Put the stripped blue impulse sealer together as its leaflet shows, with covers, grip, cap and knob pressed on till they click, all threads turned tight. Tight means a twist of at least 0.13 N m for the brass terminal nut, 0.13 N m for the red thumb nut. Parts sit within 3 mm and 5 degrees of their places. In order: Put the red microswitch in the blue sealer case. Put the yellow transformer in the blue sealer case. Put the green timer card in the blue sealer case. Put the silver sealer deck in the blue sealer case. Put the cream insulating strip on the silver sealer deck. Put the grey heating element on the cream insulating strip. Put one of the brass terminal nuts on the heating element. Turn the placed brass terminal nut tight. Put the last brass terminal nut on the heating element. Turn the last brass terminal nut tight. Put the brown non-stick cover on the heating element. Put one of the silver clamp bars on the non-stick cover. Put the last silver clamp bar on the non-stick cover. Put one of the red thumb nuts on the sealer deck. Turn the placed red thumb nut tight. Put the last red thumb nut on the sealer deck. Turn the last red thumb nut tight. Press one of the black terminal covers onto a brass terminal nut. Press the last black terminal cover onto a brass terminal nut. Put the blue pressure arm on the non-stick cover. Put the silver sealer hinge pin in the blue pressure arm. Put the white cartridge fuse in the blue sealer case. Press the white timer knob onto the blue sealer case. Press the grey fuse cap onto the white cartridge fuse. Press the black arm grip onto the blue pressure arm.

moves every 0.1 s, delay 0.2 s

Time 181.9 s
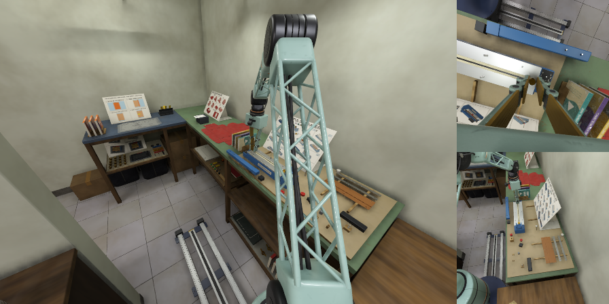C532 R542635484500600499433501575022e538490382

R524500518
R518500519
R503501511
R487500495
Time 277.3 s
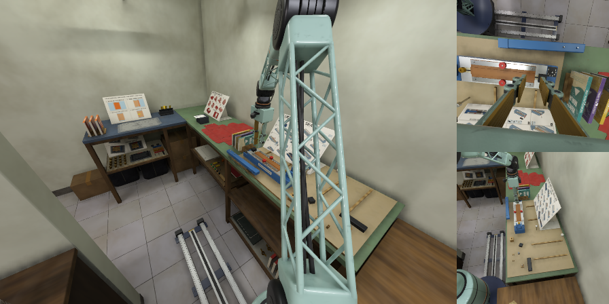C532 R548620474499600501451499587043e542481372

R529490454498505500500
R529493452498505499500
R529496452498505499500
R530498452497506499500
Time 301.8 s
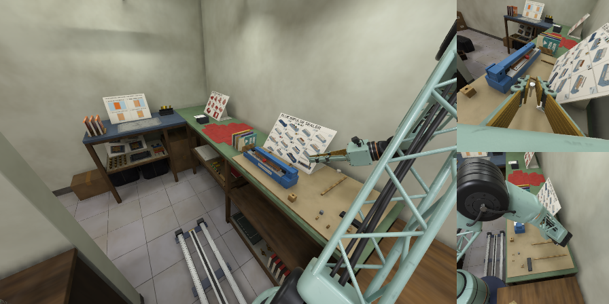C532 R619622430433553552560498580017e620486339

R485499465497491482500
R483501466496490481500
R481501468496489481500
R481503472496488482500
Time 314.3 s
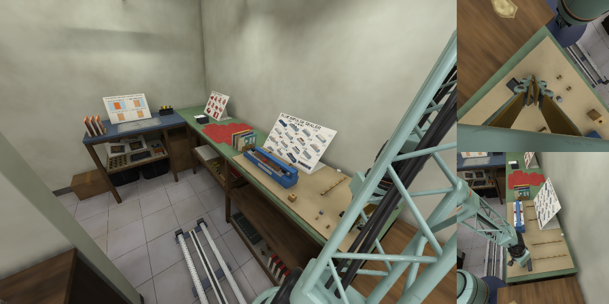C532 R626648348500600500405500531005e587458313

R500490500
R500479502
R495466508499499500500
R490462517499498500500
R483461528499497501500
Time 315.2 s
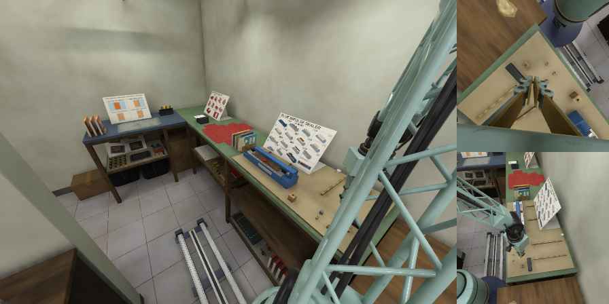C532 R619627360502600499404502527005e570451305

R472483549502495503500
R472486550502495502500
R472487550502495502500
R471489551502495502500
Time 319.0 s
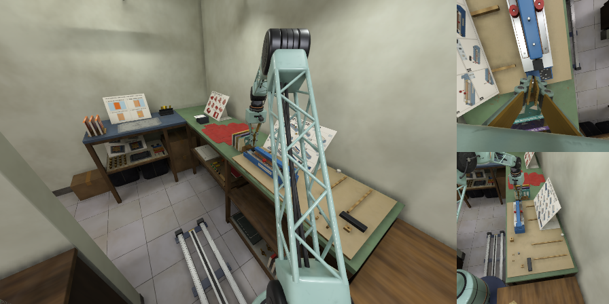C532 R543632496500600500402500481005e539497389

R500506500
R500506500
R500507500
R500506500
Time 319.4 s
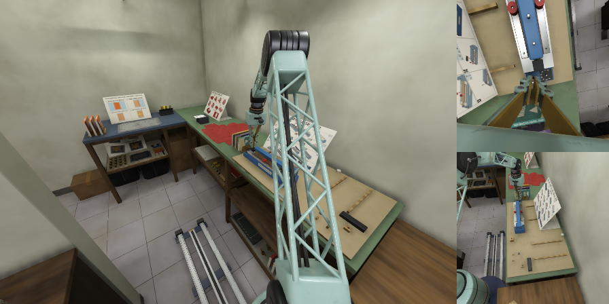C532 R543635496500600500402500481005e539498390

R500507500
R500505500
R500504500
hold
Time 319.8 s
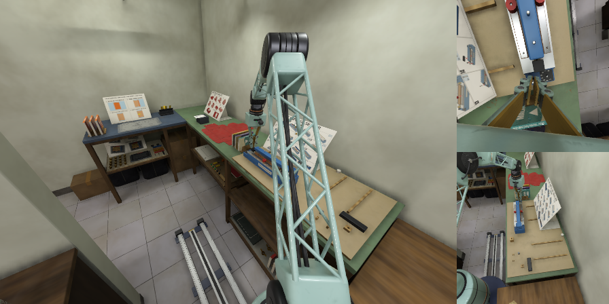C532 R543638496500600500402500481005e539499391

hold
R500500500500500500510
R500500500500500500506
hold
hold
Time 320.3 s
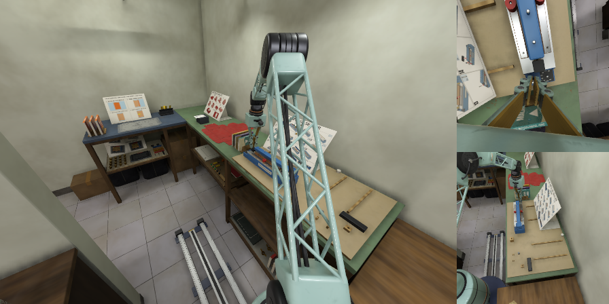C532 R543638496500600500402500481005e539500391

hold
hold
R500491500
R500480500
R500467499
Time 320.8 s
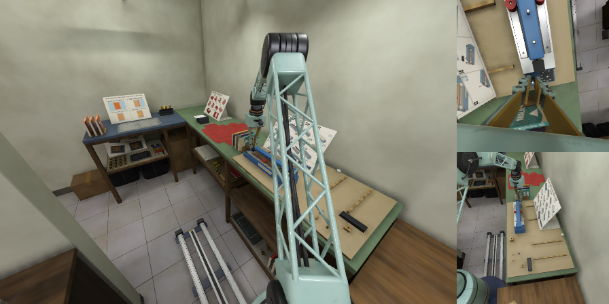C532 R543638496500600500402500481012e539500391

R501461499
R503463494
R506470486499502499527
R513476473500505499500
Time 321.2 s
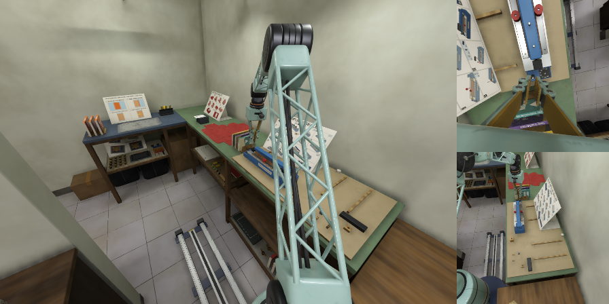C532 R543625496500600501402500481012e539495387

R520479461501508498500
R527482454501510498500
R529486453501511497500
R533490454500511497500
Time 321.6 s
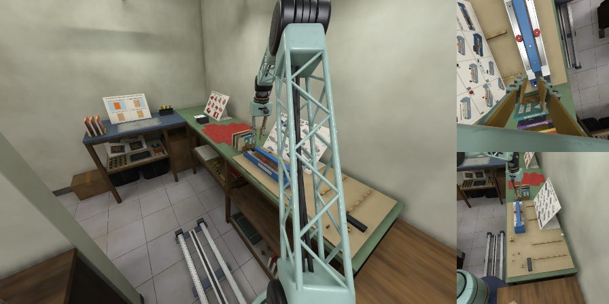C532 R549615484502600503401502489039e540484376

R535491455500512497500
R540494458501513497500
R541495459501513497500
R544496461501513497500
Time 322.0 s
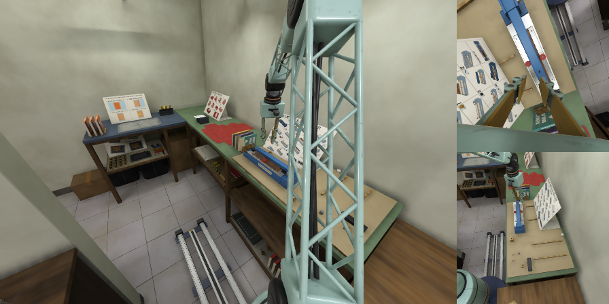C532 R561611467505600505400505503039e545471359

R546498464501513497500
R548500468501513497500
R550501471502514496500
R552502475502514496500
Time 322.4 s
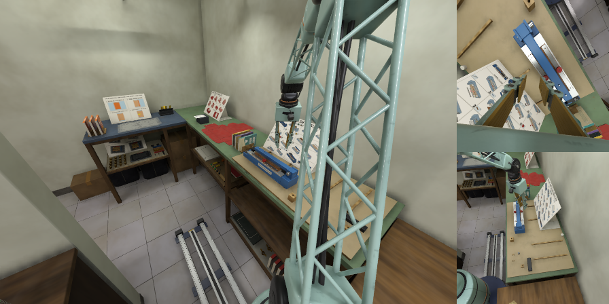C532 R581610449509599508403507524039e551464346

R553503478503514496500
R555504482503514497500
R556504484503514497500
R557506489503514496500
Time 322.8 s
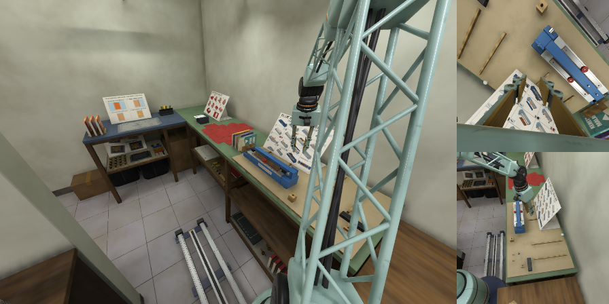C532 R602611439514598511410508543039e558461338

R557509492503513496500
R557509496504513496500
R558511499504513497500
R557512503505512497500
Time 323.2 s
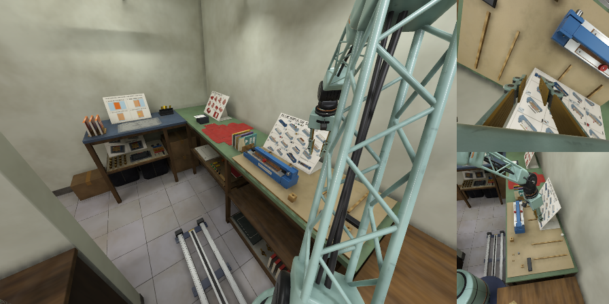C532 R625613435518597512420508559039e567462337

R558513506505512496500
R556515509505512496500
R555517513505511497500
R554521515505510497500
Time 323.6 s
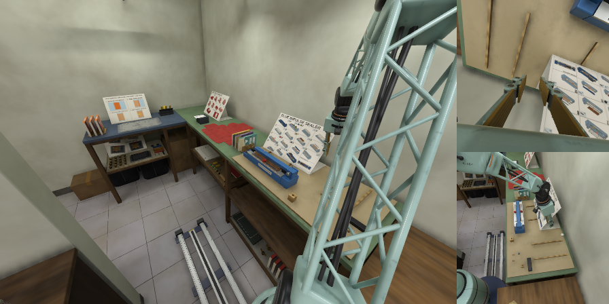C532 R648618436522596515432505573039e578466340

R552524516505509497500
R545529517504508497500
R537533516504507497500
R523536512
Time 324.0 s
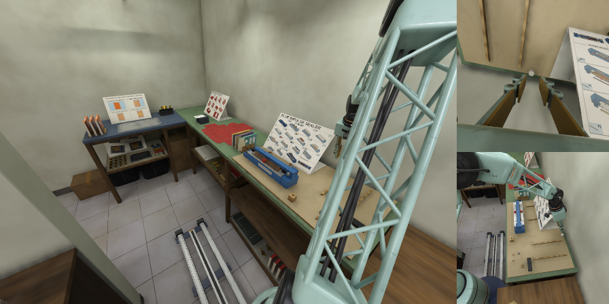C532 R669626441525595516443501582039e591475348

R510535505502502497500
R502528502
R500519501
R500512500
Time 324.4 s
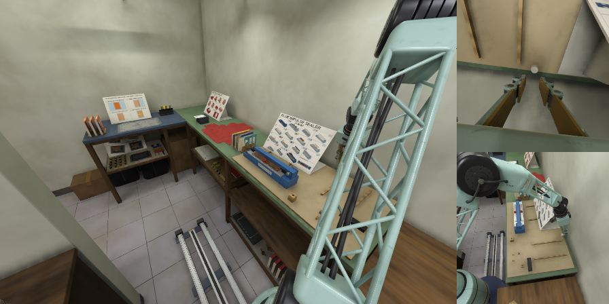C532 R677640445528595517447500585039e600485356

R500507500
R500503500
hold
hold
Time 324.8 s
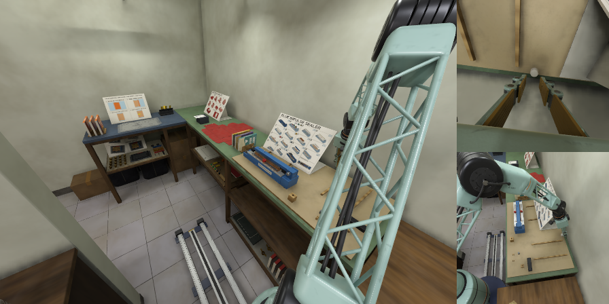C532 R677645445529594518447500585039e601487358

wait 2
R500505501
R499510502
R499514502
R499512500
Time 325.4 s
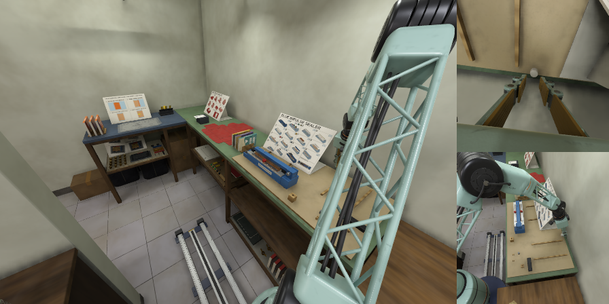C532 R677646446529594518447500585039e601488359

R500510499
R500507499
hold
hold
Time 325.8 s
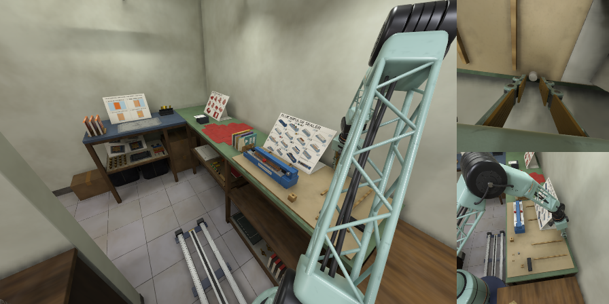C532 R677651446529594518447500585039e602490361

hold
R500500501500500500461
hold
hold
hold
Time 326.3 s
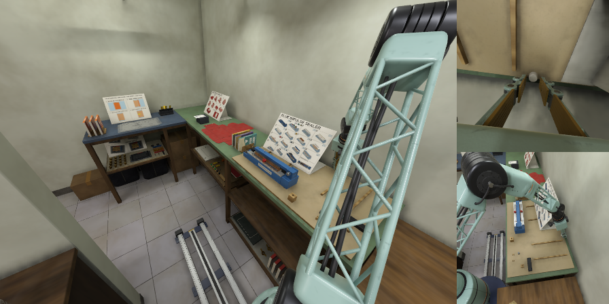C532 R677651446529594518447500585035e602490361

hold
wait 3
R500491500
R500480500
R500467499
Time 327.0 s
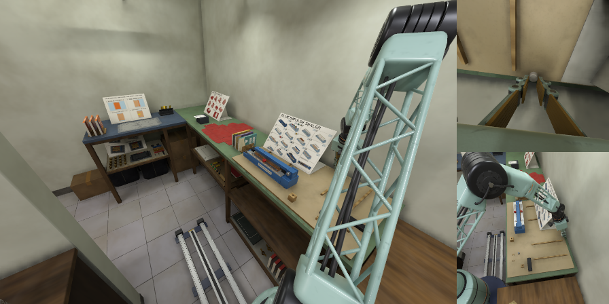C532 R677651446529594518447500585024e602490361

R499461499
R494461497499498501500
R487464493499496501500
R474470488498494501500
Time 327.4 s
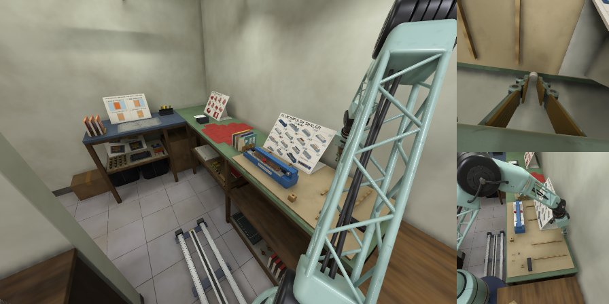C532 R677642446529594518447500585024e599485356

R462473483498491501500
R453478482497489502500
R450482483496488503500
R447485486496487503500
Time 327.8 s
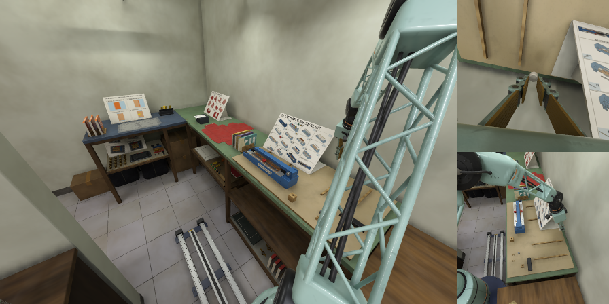C532 R667626441528594520440501580024e590475347

R446487488496486503500
R445489491497485504500
R445491493497485504500
R444492496497485504500
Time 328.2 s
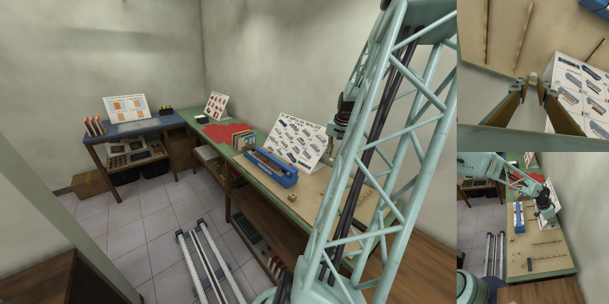C532 R649620436524595521428503570024e578465338

R443493499497484504500
R444494503498483504500
R443495505498483504500
R444496509499483503500
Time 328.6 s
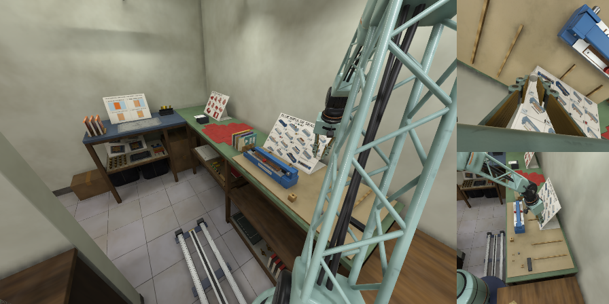C532 R623616433517596522414503551024e568460332

R445497512499483503500
R445498515500483504500
R446500518500483504500
R447500521501483503500
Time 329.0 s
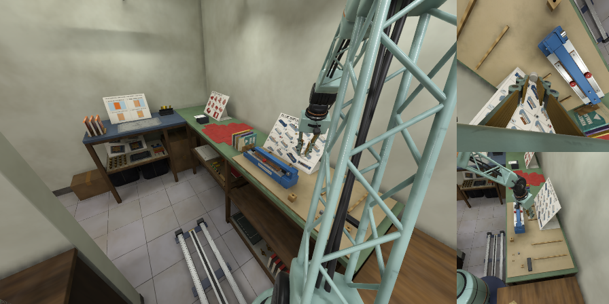C532 R601613436510597523404503529024e559457331

R447501525501482503500
R449502528501482503500
R451503530502483503500
R453504533503484503500
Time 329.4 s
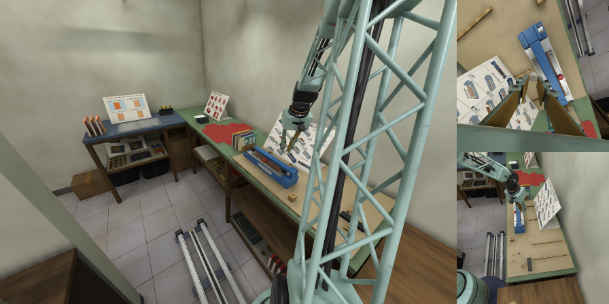C532 R579613444503597525400501505024e553458334

R455504535503484503500
R457507538503484503500
R459508540504485503500
R461509542504485502500
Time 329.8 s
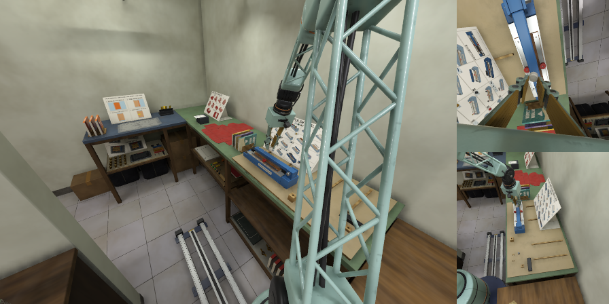C532 R562614455496597526401500485024e548462342

R463510543504486502500
R466514545505487502500
R469517545505488502500
R475521540505490502500
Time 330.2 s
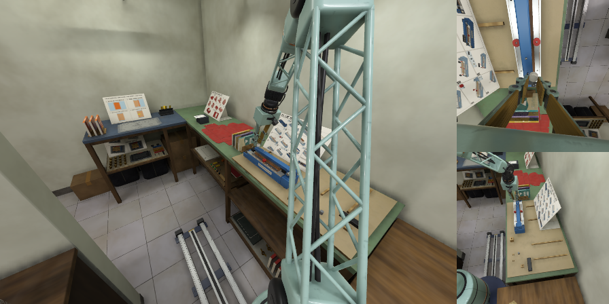C532 R544617474489596526407499463024e544469355

R482524532504492502500
R490528519504495502500
R496529509
R499525501
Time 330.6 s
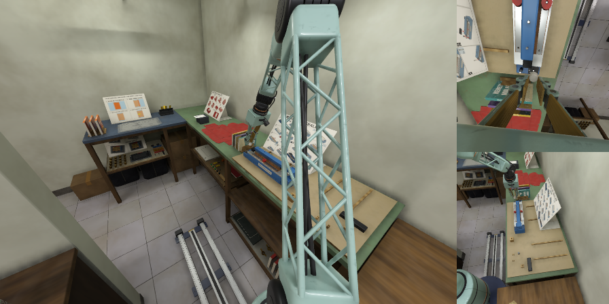C532 R534625489484595527414500449024e541478369

R500518500
R500511500
R500506500
R500503500
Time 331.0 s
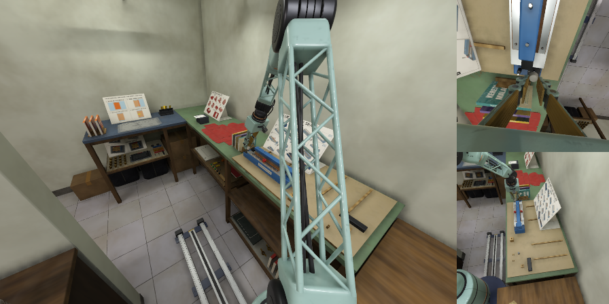C532 R532635491482594529415500448024e542483374

hold
hold
hold
hold
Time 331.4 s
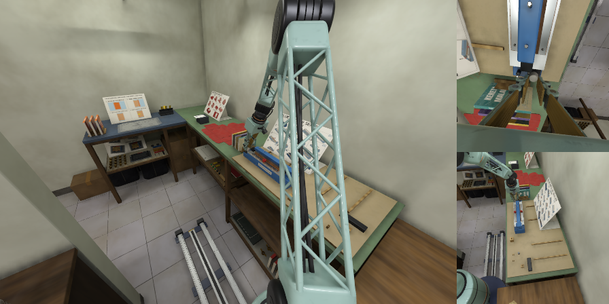C532 R532637491482594529415500448024e542483375

R500503500
R501507500501500500500
R501509500
R500508500
R499508500
R499510500
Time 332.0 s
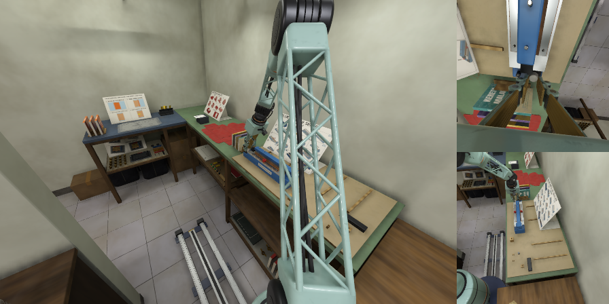C532 R533639491482594530415500448024e542484376

R500510501
R500507501
R500508501
hold
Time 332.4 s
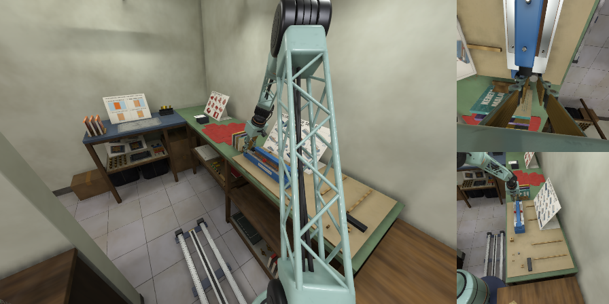C532 R532641492482594530415501448024e542485377

hold
R501505501
R501503500
R501500500
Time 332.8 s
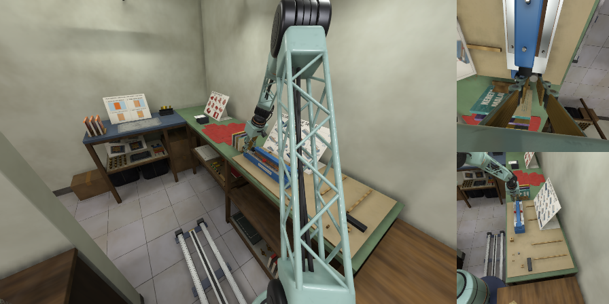C532 R532641492482594530415500448024e542485377

R501498500
R501497500
hold
hold
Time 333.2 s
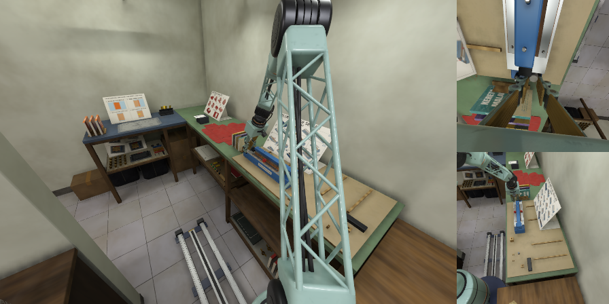C532 R532641491482594530415500448024e542485376

R501498500
R501500500
hold
hold
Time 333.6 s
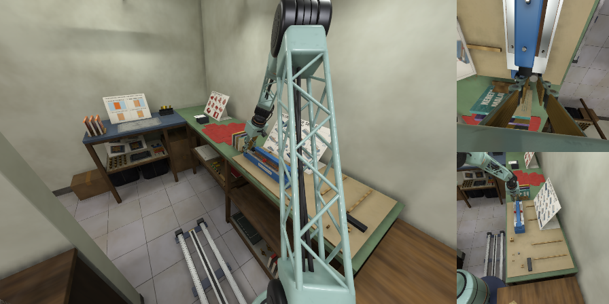C532 R532641491482594530415500448024e542485377

R501500500500500499510
R501500500500500500507
hold
R501500500500500500500
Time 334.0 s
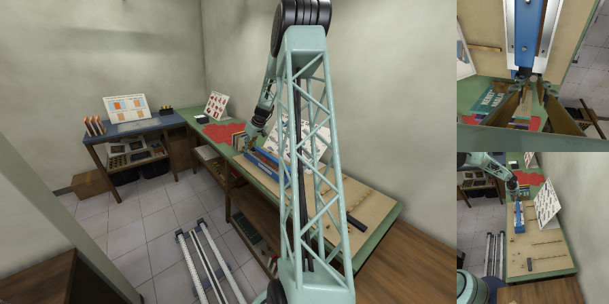C532 R532641491482594530415500448024e542485377

hold
hold
hold
hold
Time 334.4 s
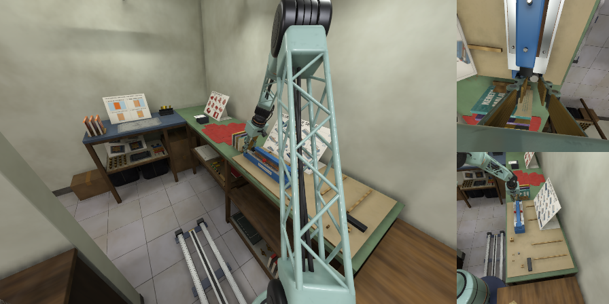C532 R533641492482594530415501448031e542485377

R500491500
R500481500
R500469499
R501463497
R507462488499500499500
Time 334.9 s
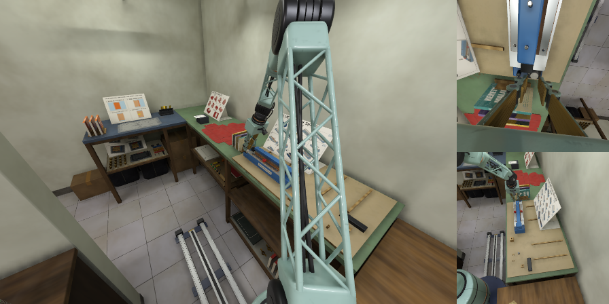C532 R533638492482594530415501448031e542484375

R514464478498500499500
R520472467497500499500
R525478459496500499500
R528484455496499498500
